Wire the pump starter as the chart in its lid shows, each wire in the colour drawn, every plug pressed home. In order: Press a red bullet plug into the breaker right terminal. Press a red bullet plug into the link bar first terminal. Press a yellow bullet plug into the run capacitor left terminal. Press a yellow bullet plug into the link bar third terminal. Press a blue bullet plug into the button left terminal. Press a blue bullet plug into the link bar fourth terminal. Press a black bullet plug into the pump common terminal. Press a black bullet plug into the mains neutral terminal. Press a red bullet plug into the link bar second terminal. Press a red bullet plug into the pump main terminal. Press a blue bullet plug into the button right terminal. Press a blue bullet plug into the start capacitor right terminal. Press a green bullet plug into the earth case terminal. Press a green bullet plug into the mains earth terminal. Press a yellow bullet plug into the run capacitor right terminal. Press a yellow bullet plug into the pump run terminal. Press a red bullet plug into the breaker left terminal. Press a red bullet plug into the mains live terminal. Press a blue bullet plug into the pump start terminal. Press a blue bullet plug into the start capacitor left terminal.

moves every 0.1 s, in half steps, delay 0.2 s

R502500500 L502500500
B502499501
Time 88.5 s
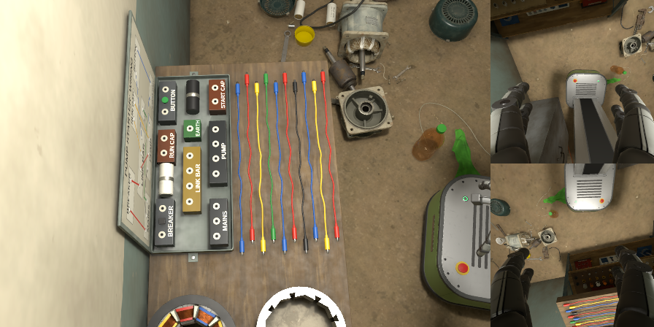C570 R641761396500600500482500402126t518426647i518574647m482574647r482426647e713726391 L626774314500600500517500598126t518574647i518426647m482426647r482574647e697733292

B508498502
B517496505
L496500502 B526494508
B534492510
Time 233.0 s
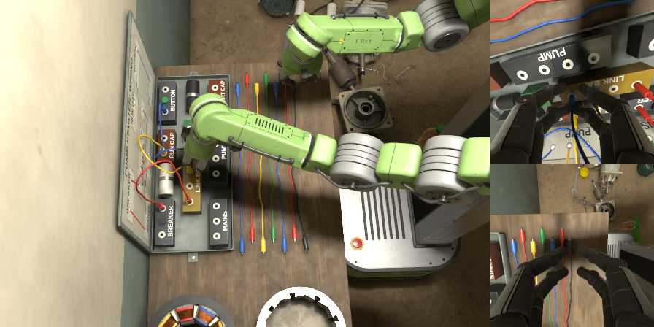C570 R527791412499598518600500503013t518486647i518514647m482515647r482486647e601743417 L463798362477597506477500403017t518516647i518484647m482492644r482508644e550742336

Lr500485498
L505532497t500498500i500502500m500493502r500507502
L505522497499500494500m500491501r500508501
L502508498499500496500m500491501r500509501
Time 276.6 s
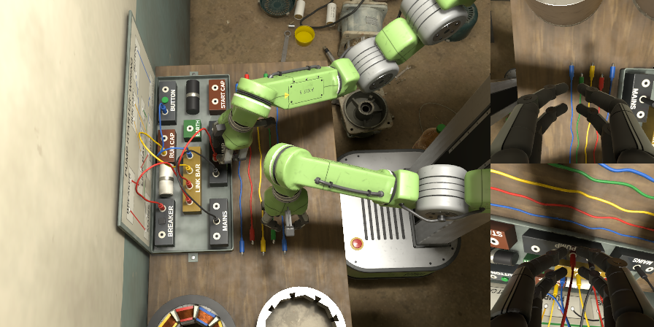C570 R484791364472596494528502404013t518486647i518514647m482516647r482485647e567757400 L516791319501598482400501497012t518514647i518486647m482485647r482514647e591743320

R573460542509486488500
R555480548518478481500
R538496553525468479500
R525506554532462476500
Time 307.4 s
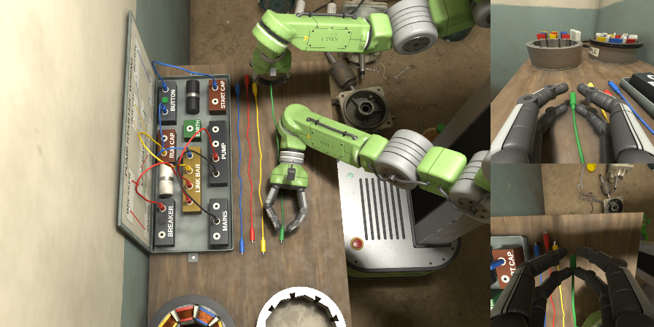C570 R510796415499599514600500502013t518486647i518514647m482510646r482492646e586743415 L517809319487527405401501513012t518514647i518486647m482485647r482513646e577751340

Lm500509499r500491498
Lm500518494r500483495
Lr500484495
Lm498510496r498491497
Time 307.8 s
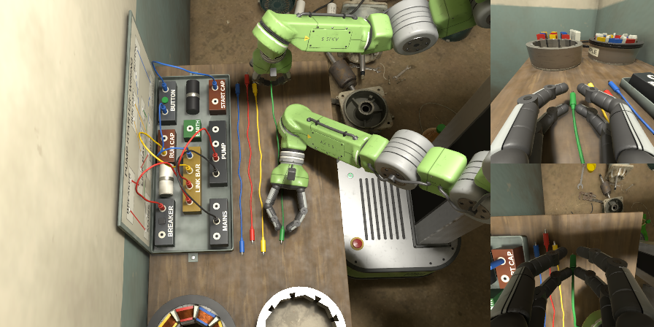C570 R510796415499599514600500502013t518486647i518514647m482510646r482492646e586743415 L517809319487527405401501513012t518514647i518486647m482491646r482509646e577751340

L503502496m498509496r498492497
Lm498509496r497492497
Lm498509497r497492497
Lm497509496r497493497
Lm497509497r497493498
Lm497508497r496494498
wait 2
L503486496
R500496498500504500500 L501472496504496503500
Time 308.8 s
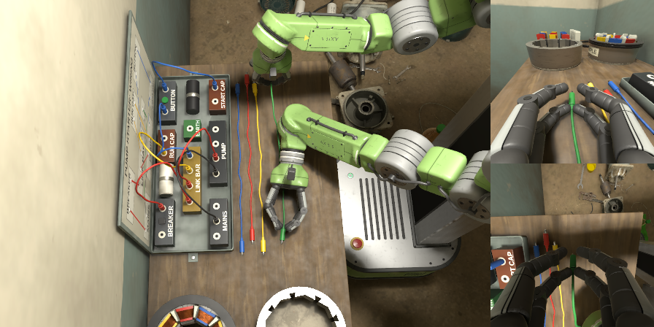C570 R510796415499599514600500502013t518486647i518514647m482510646r482492646e586743415 L517809320487527405401501513012t518514647i518486647m482491646r482509646e577751340

R496484489495522505500 L496460497516484513500r500493497
R492472480488542508500 L495456497528472522500r500490497
R491468476485552511500 L492456498535466528500r500489496
R491468476485554511500 L492456498535466530500r500488496
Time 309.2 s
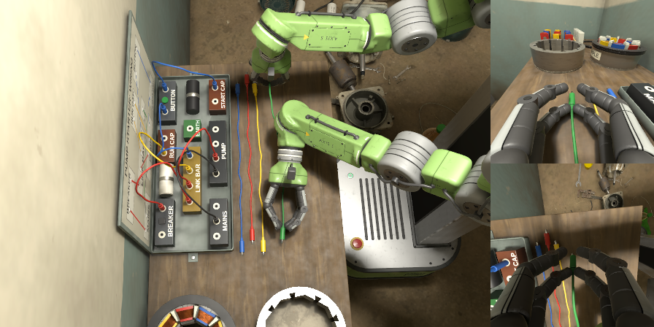C570 R508792412498600509598503482013t518486647i518514647m482510646r482492646e585743415 L516801319496540408401489499012t518514647i518486647m482491647r482508646e578747338

R489470473486554509500 L492458498535464530500m500509496
R487470473486554509500 L492458498537464530500r500490496
R486476468485554511500 L492460500537464530500
R486480468485554511500 L492464500535466528500
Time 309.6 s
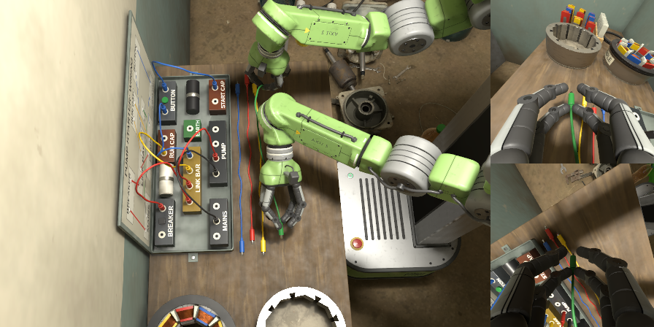C570 R505786406492600500583507445013t518486647i518514647m482510646r482492646e584745415 L514793319507563423409472469012t518514647i518486647m482490647r482507647e578743333

R485484466486554509500 L489470502535466528500
R483486466486554509500e493508494 L485476503535464530500e497492483
R481486463485554511500e497510493 L481480504535464530500e497490483
R479486463485554511500 L480484506535466530500
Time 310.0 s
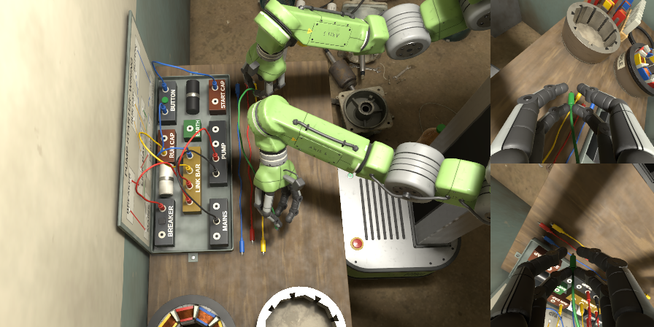C570 R501783399484599495555505417013t518486647i518514647m482510646r482492646e583747414 L511788321508582443428466440012t518514647i518486647m482490647r482507647e578741329

R467488462488548510500 L482486508537466530500
R450490465490538508500 L482484508537466530500
R423496467493524505500 L480486508535466528500
R398502468 L480488508535466528500
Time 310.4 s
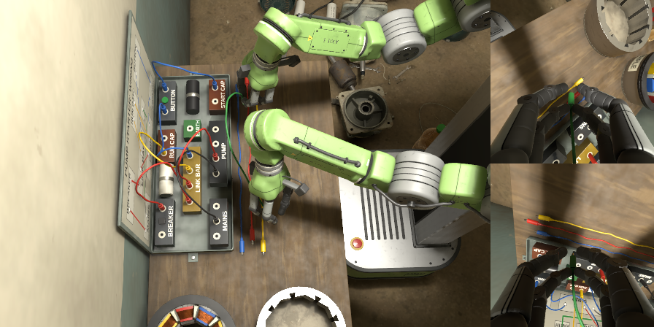C570 R492781391476597494526500403013t518486647i518514647m482510646r482492646e578749411 L507785323500595468453472416012t518514647i518486647m482490647r482507647e579744325

R388510470500504502500 L480488510537464530500
R391520473 L479486512537464530500
R414534480 L481486512535466530500
R438544485 L483486513533468527500
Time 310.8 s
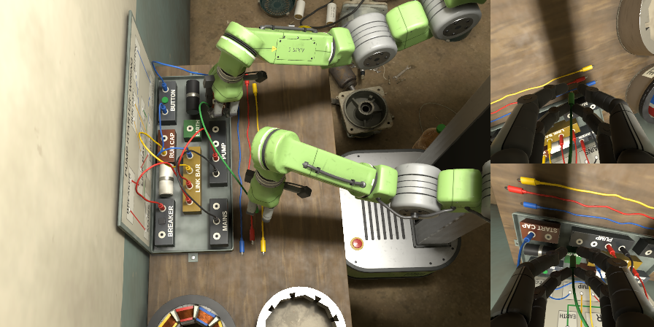C570 R472784386476597494523500403013t518486647i518514647m482510646r482492646e559744406 L502784326487599489477486404012t518514647i518486647m482490647r482507647e581751322

R467540493 L492490509523480519500
R486524497 L497494504509492508500
R498512502
hold
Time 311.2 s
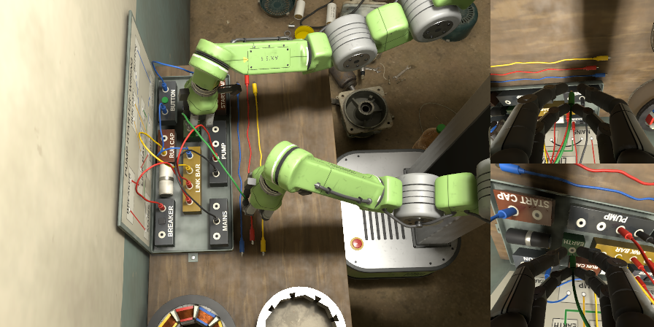C570 R462791383476597494523500403013t518486647i518514647m482510646r482492646e552743405 L499782328474597502493500400012t518514647i518486647m482490647r482507647e584756320

hold
hold
hold
hold
L504498501
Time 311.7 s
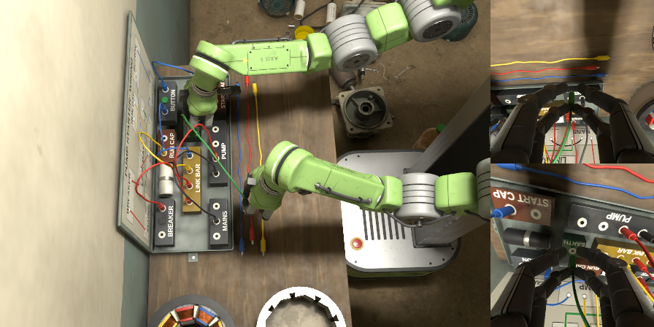C570 R462792384475597494523500403013t518486647i518514647m482510646r482492646e552743405 L499782328474597502493500400012t518514647i518486647m482490647r482507647e584756320

hold
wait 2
R502504500
R502510500
R502514500
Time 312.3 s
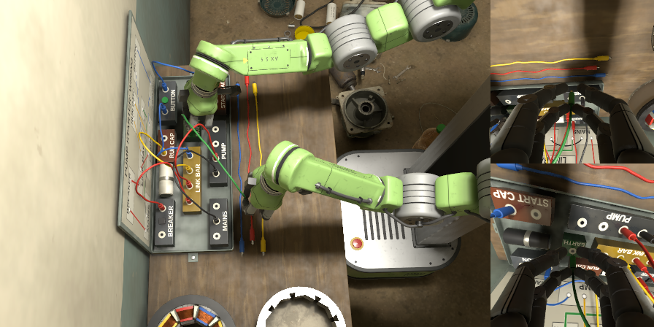C570 R462793384475597494523500403013t518486647i518514647m482510646r482492646e552743405 L499782328474597502493500400012t518514647i518486647m482490647r482507647e584756320

R502514500
R502512500
R502510502
R506514501
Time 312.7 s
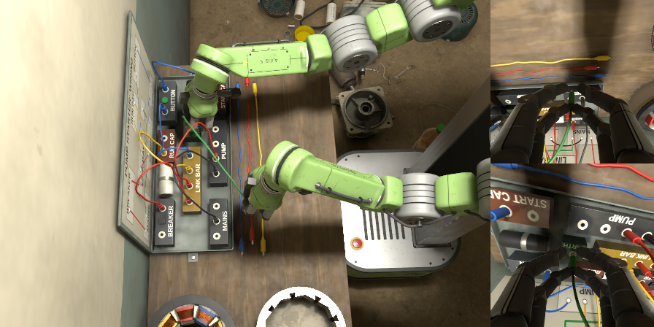C570 R462795383475597494523500403013t518486647i518514647m482509646r482492646e552744405 L499782328474597502493500400012t518514647i518486647m482490647r482507647e584756320

R510516502
R510516502
hold
hold
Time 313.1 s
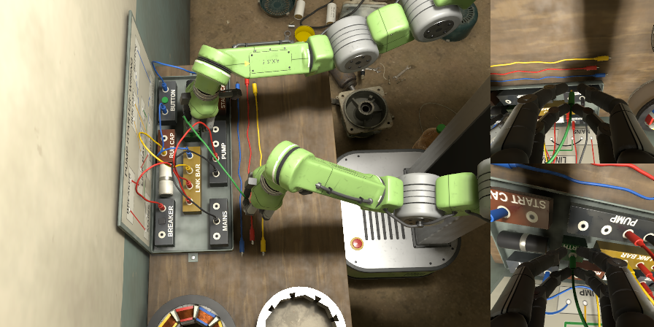C570 R462796384474596494523500403013t518486647i518514647m482509646r482492646e553745405 L499782328474597502493500400012t518514647i518486647m482490647r482507647e584756320

hold
R508522502
R510530502
R512536502
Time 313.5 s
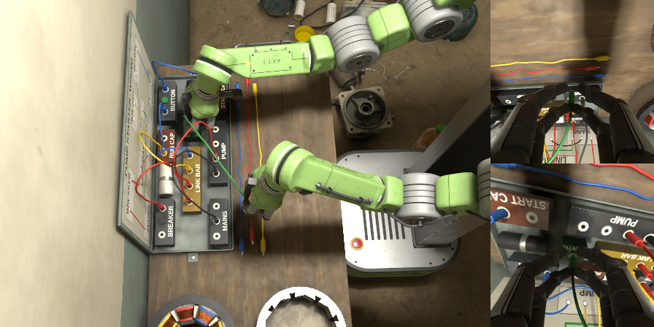C570 R462797384473596494523500403013t518486647i518514647m482509645r482492645e554745405 L499782328474597502493500400012t518514647i518486647m482490647r482507647e584756320

R511540504
R509540504
hold
hold
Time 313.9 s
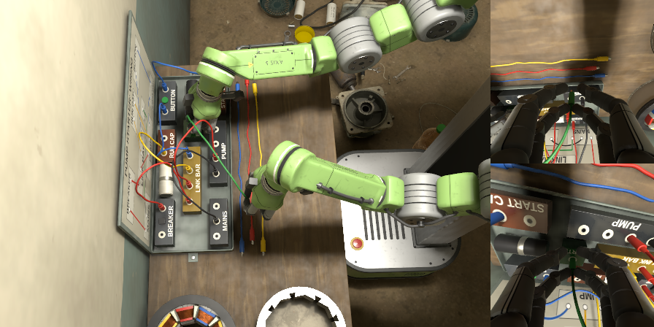C570 R463798384472596494523500403013t518486647i518514647m482509645r482492645e554746405 L500781328474597502493500400012t518514647i518486647m482490647r482507647e583756320

R508520502501500494500m500503502r500496502
R506506501501500496500m500507503r500492502 L500500502
R506492501500500498500m500508503r500492502
R507470504r500494501 L495500503
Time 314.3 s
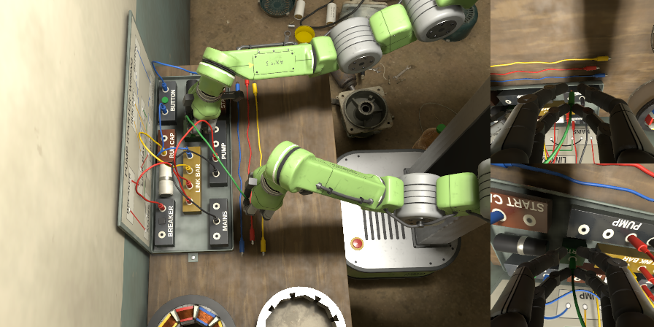C570 R463799384472596494523500403013t518486647i518514647m482512646r482488646e555747406 L499782328474597502493500400012t518514647i518486647m482490647r482507647e583756320

R523446505500500502500m500501500r500499500 L460510504500504500500
R541434509m500499499r500501500 L425522507500506500500
R566436516500500498500m500498499r500502500 L414534509
R587444522r500502500 L427542507
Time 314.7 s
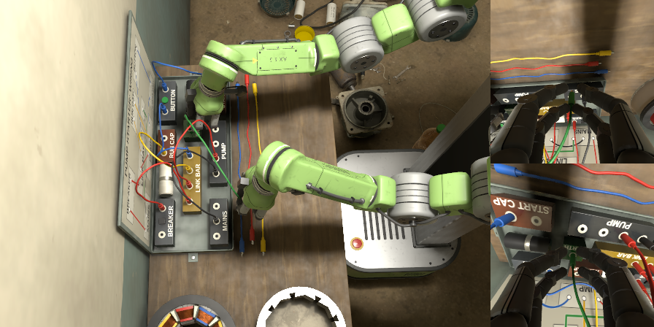C570 R469788385471596493523500403013t518486647i518514647m482515647r482484647e559747406 L488785329475597502491500400012t518514647i518486647m482490647r482507647e577755321

R609464527501498496500 L456534505
R616482531501496494500 L483522503501500504500
R601494534506486491500 L498510502
R575502534508476489500
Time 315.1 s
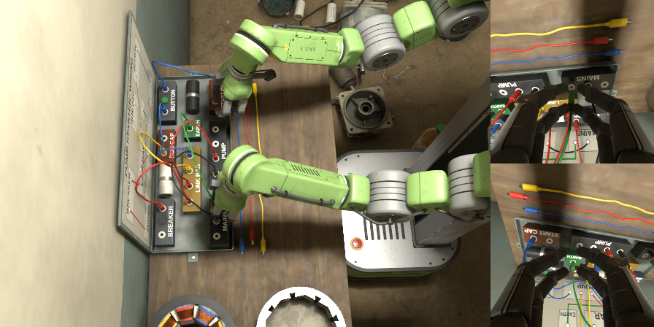C570 R487782390473596493525500403013t518486647i518514647m482515647r482486647e574750410 L480792330475597503491500400012t518514647i518486647m482490647r482507647e569755322

R542510531513462488500
R520514531515450487500
R508514530515444485500
R506516530517444487500
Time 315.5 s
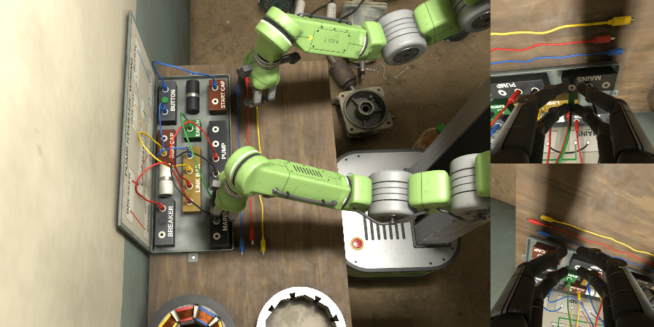C570 R499783397483598496553506416013t518486647i518514647m482515647r482486647e581749413 L480792330474597503491500400012t518514647i518486647m482490647r482507647e569755322

R506514528517444489500
R508512528517444487500
R506512528517444487500
R505514526517444489500
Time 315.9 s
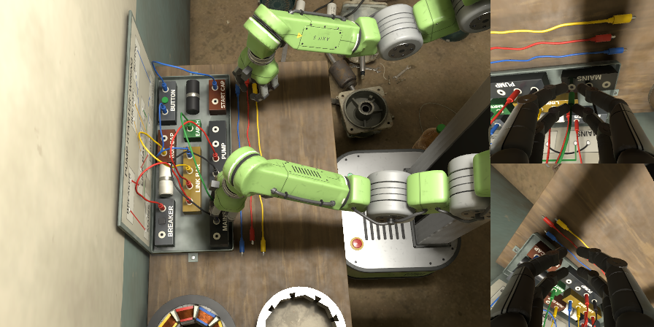C570 R500786404493600502583507445013t518486647i518514647m482515647r482486647e578745413 L480792330474596503491500400012t518514647i518486647m482490647r482507647e569755322

R503514523515444489500
R503514523515444489500
R503512523517444489500
R504512519517448489500
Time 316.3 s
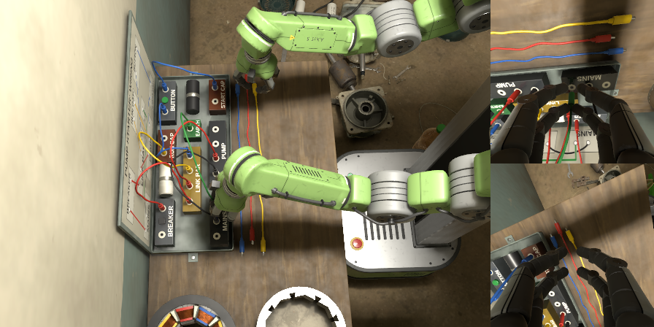C570 R500789408498599510597504478013t518486647i518514647m482515647r482486647e576742413 L480792330474597503491500400012t518514647i518486647m482490647r482507647e569755322

R504508511509468494500
hold
R502498500500498500500
R502498500
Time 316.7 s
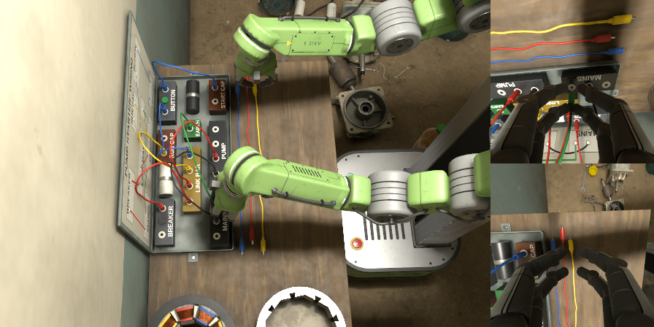C570 R501791411500599517600500503013t518486647i518514647m482515647r482486647e576741413 L480792330474597503491500400012t518514647i518486647m482490647r482507647e569755322

hold
hold
L504502499500500502500
L506508499
L506512499500500502500
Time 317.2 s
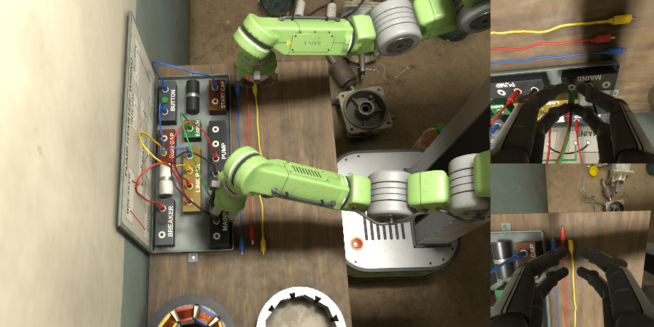C570 R500791411500599517600499503013t518486647i518514647m482515647r482486647e576741413 L480793330473596503491500400012t518514647i518486647m482490647r482507647e570756322

L504512501
L502512500
L502512500
L506514499
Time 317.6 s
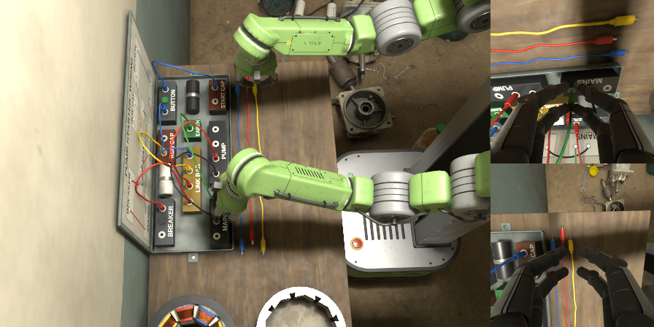C570 R501791411500599517600500503013t518486647i518514647m482515647r482486647e576741413 L480795330473596502491500400012t518514647i518486647m482490647r482507646e571757322

L511516498
L509514498
hold
L504512499500500498500
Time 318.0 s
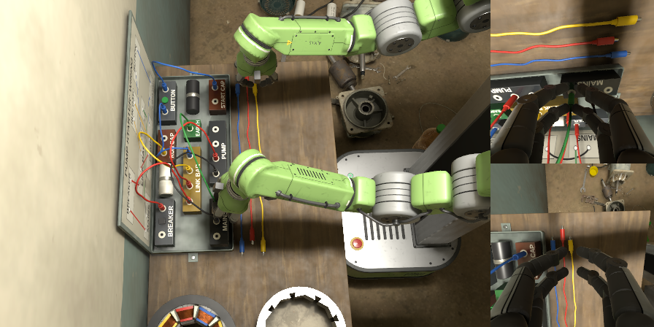C570 R501791411500599517600500503013t518486647i518514647m482515647r482486647e576741413 L481796330472596502491500400012t518514647i518486647m482489646r482507646e572757321

hold
hold
L504518499r500492497
L505528497
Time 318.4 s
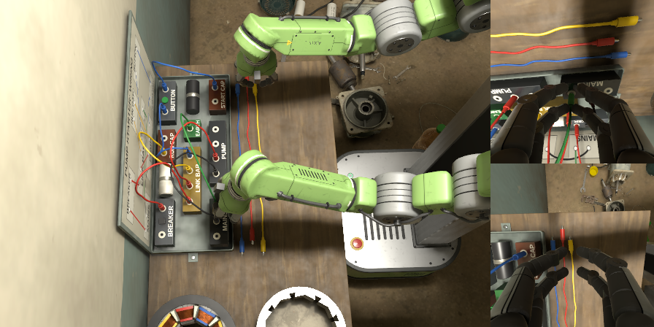C570 R501791411500599517600500503013t518486647i518514647m482515647r482486647e576741413 L481796330471596503491500400012t518514647i518486647m482489646r482506646e573758321

L507534497
L509538498
L507532497
hold
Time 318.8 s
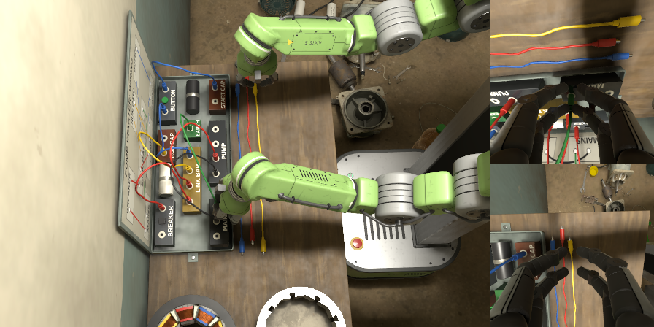C570 R501791411500599517600500503013t518486647i518514647m482515647r482486647e576741413 L481798329470595503491500400012t518514647i518486647m482489646r482507645e574758321

hold
R498514500522500501500 L506518499499500494500m500496501r500509502
R498528500547500502500e493500474 L506506499501500496500m500495502r500511502
R499536496557500502500 L507490497500500498500m500494502r500511502
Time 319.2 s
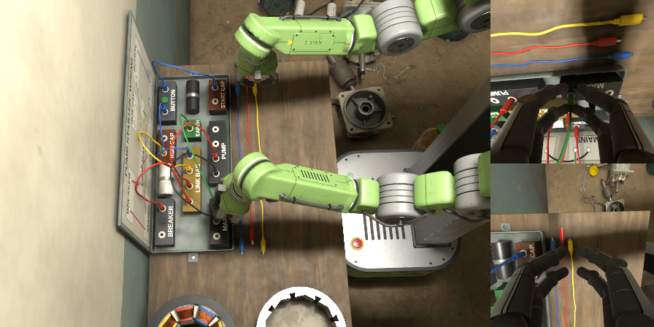C570 R501792412500597522600500503013t518486647i518514647m482515647r482486647e576741412 L481798330470595503491500400012t518514647i518486647m482489645r482508645e574759321

R501534496556500504500 L507466495r500508502
R503536496556500504500 L525448497m500500499r500506501
R504532499553500503500 L547438498500500498500
R504520499534500503500 L571438494499502494500m500502500r500498500
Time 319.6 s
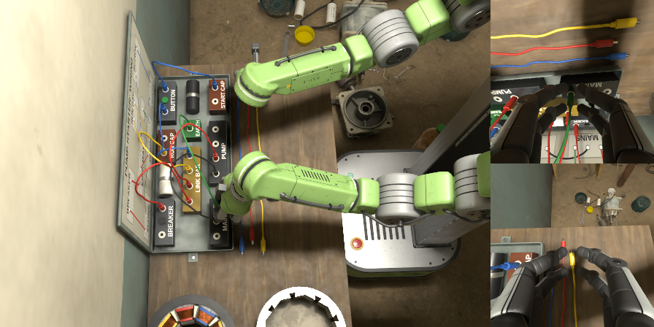C570 R500800412499577564600500502013t518486647i518514647m482515647r482486647e572742404 L485791329470595503491500400012t518514647i518486647m482485647r482519647e575757321

R502506500 L582444491496508491500m500501500r500496499
L566464487492522488500r500495499
L544486487491538486500
L524504485487550485500
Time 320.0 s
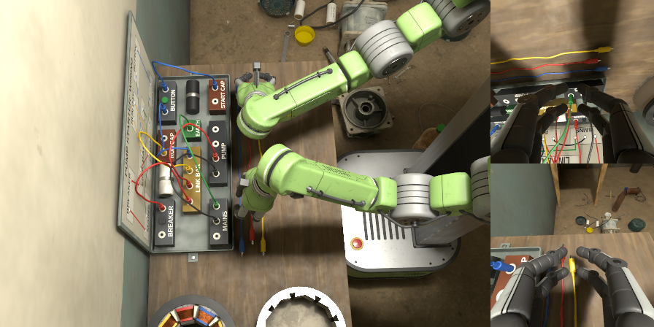C570 R500802413498570571600501502013t518486647i518514647m482515647r482486647e570743401 L498782327475597502483498401012t518514647i518486647m482486647r482516647e583756320

L513512484487554485500
L509514486486556487500
L509512486486556487500
L511512486484556487500
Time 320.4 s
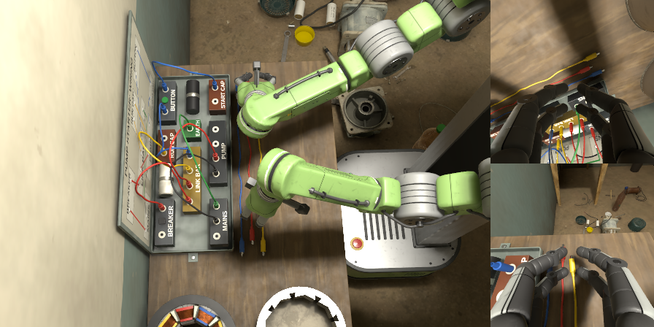C570 R500802413498570571600500503013t518486647i518514647m482515647r482486647e570743401 L502784323487599501443493418012t518514647i518486647m482486646r482514646e582752320

L509512488484556487500
L508512489486556489500
L506512491486556489500
L506514491486558487500
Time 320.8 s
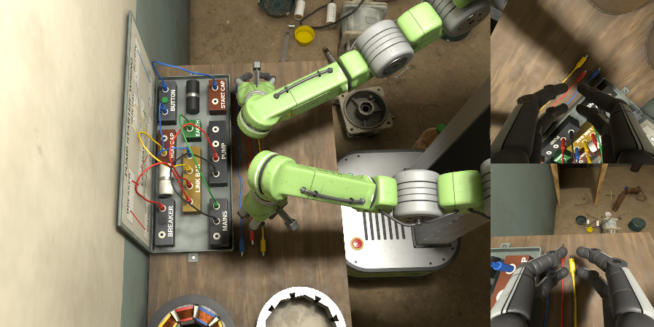C570 R500802413498570571600500503013t518486647i518514647m482515647r482486647e570743401 L503787320495600494415492448012t518514647i518486647m482486646r482514646e580748320

L506514491486556487500
L506514491486556487500
L506512493488552489500
L505508497491534494500
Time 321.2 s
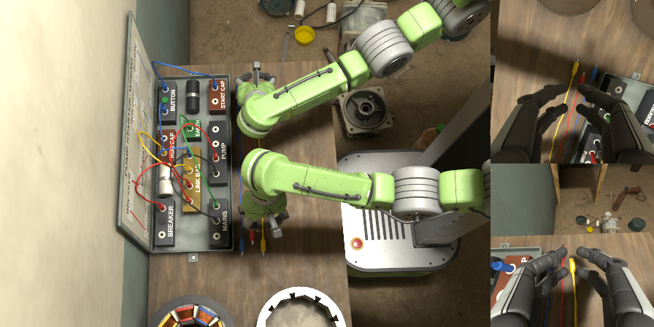C570 R500802413498570571600500503013t518486647i518514647m482515647r482486647e570743401 L504790318500599486402498482012t518514647i518486647m482486646r482514646e579745321

hold
hold
hold
R502516498500490500500
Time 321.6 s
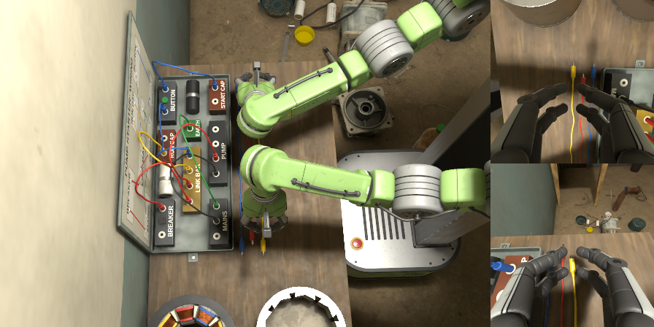C570 R500802413498570571600500503013t518486647i518514647m482515647r482486647e570743401 L504791318500598482400500498012t518514647i518486647m482486646r482514646e580745321

R502532498500484498500
R502536498500488498500
R504526499504494501500
R515516497512492502500
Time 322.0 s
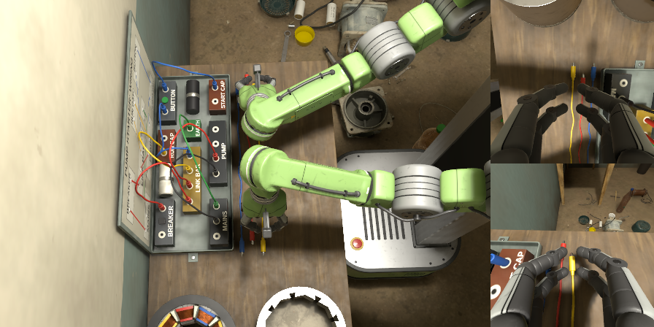C570 R500807412493570571599499510013t518486647i518514647m482515647r482486647e572746401 L504791318500598482400500497012t518514647i518486647m482486646r482514646e580745321

R526506495520488504500
R529502496527488506500
R528500496531488507500
R520502494534492505500
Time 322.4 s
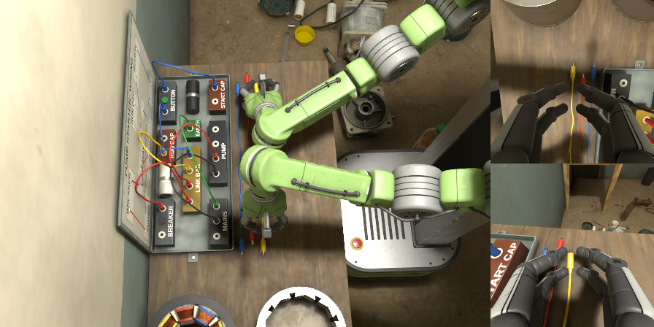C570 R504809412486560579599500517013t518486647i518514647m482515647r482486647e575748400 L504791318500598482400500497012t518514647i518486647m482486646r482514646e580745321

R512504492536494505500
R504508493538498506500
R499510494536500505500
R501506496522500503500
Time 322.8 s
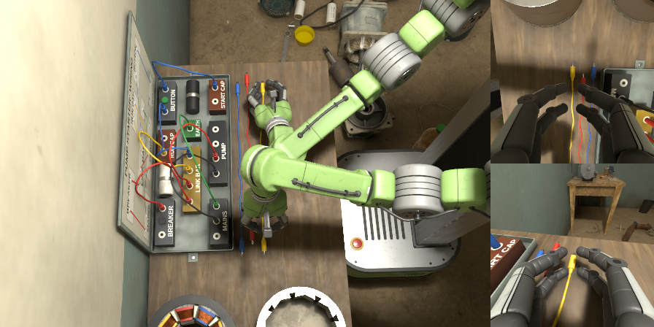C570 R506809410480534592598499521013t518486647i518514647m482515647r482487646e573749394 L504791318500598482400500497012t518514647i518486647m482486646r482514646e579745321

hold
R504502503500500500500r500497501
Rm500499500
Rr500497501
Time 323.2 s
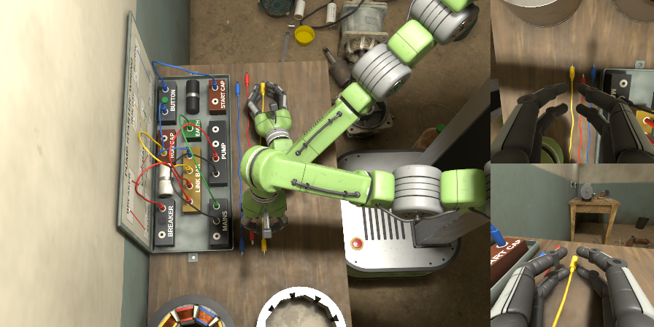C570 R506809410480527594598499522013t518486647i518514647m482515647r482488646e569749390 L504791318500598482400500497012t518514647i518486647m482486646r482514646e580745321

Rm500490498r500511497
Rm500482494r500517494
Rm500486495r500515495
Rm499489496r498510497
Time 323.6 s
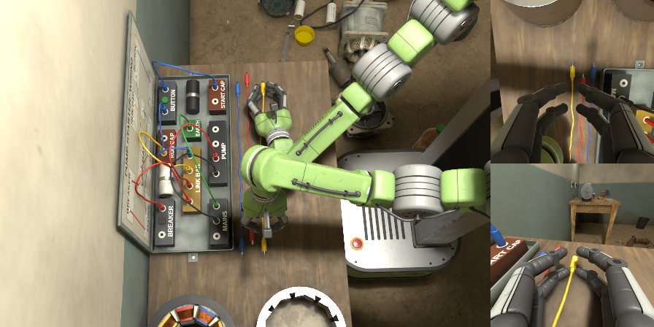C570 R506809410479527594598499522013t518486647i518514647m482509646r482492645e569749390 L504791318500598482400500497012t518514647i518486647m482486646r482514646e580745321

Rm499489496r498509497
Rm499489496r497509497
Rm499489495r497509496
hold
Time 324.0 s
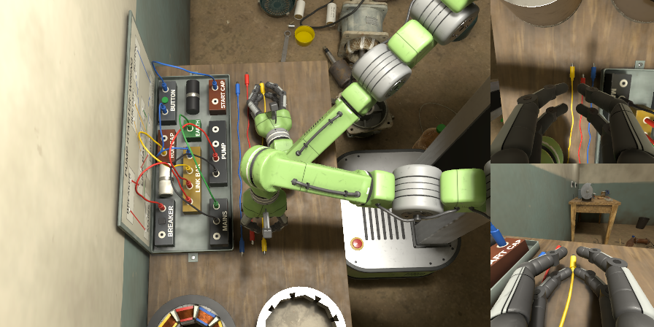C570 R506809410479527594598499522013t518486647i518514647m482509646r482492646e569749390 L505791318500598482400500497012t518514647i518486647m482486646r482514646e580745321

hold
hold
R503486505
R501472504496502499500
R500466502478504497500
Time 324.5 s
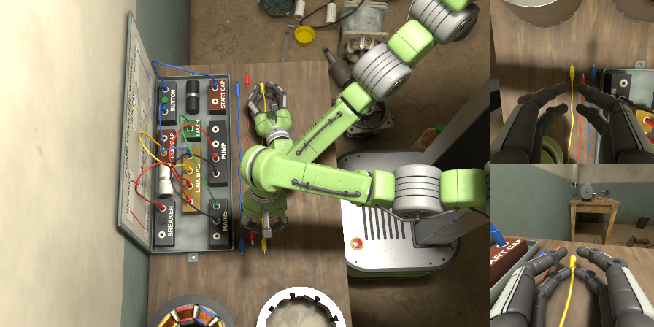C570 R506808410480527594598498522013t518486647i518514647m482509646r482492646e569748390 L504791318500598482400500497012t518514647i518486647m482486646r482514646e580745321

R498470502458506495500
R496474501450508496500
R496476501448508495500
R496476499448508493500
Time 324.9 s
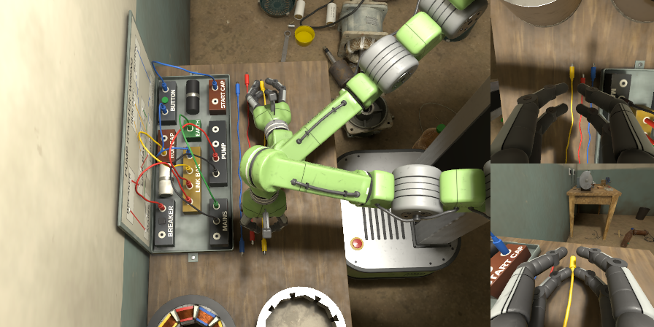C570 R505804410483546587598500519013t518486647i518514647m482509646r482492646e575746398 L504791318500598482400500497012t518514647i518486647m482486646r482514646e580745321

R496478499448508493500 L500500500496500499500
R496480499448508493500 L502512492478500499500
R496480501448508495500 L503526484457500499500
R496482501448510495500 L504532482447500499500
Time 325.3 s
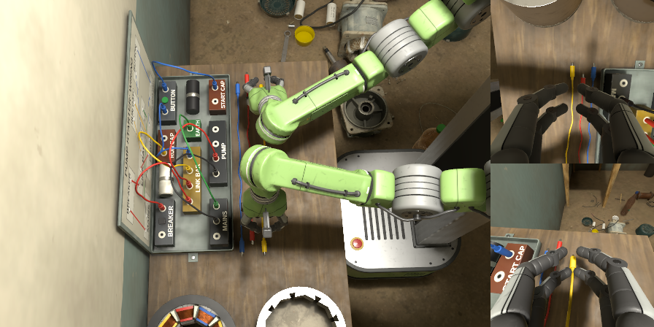C570 R504800409490576565599502513013t518486647i518514647m482509646r482492646e579744405 L504791317501598480400500497012t518514647i518486647m482486646r482514646e579745322

R496484499448510493500 L502534482445500499500
R496484499448508493500 L502536480443500498500
R496484499452506494500 L502534482447502499500
R498488498468504497500 L501520488467502499500
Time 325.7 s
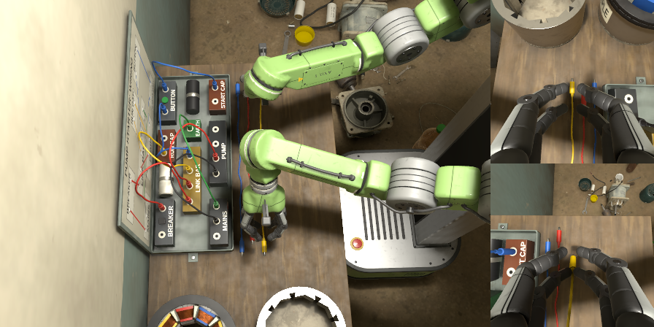C570 R503797408497595532600501506013t518486647i518514647m482509646r482492646e579742410 L505798312502584445400500497012t518514647i518486647m482486646r482514646e577748327

hold
L502498498498500502500
hold
hold
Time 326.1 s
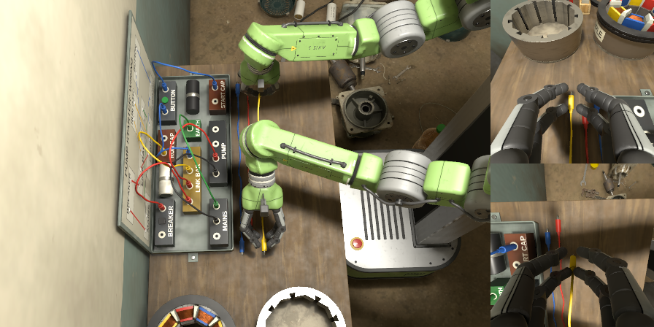C570 R503795407499599514600500503013t518486647i518514647m482509646r482492646e579742412 L504801310502571429400500497012t518514647i518486647m482486646r482514646e576749329

L505516503
L507532504
L507536504
L505528503496500501500
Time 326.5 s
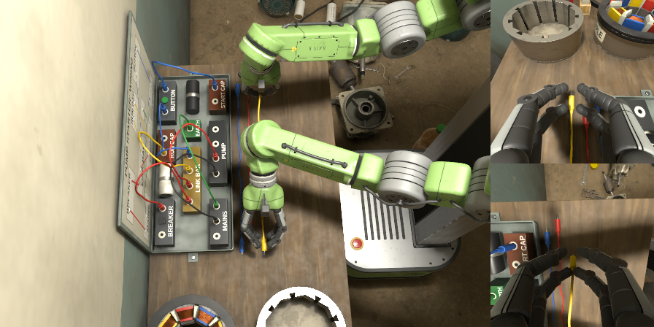C570 R503795407500599514600500503013t518486647i518514647m482509646r482492646e578742412 L505805310502570429400500497012t518514647i518486647m482486646r482514646e576750329

L514516503487508501500
L525506505482516500500
L529500506473518501500
L527500506469518504500
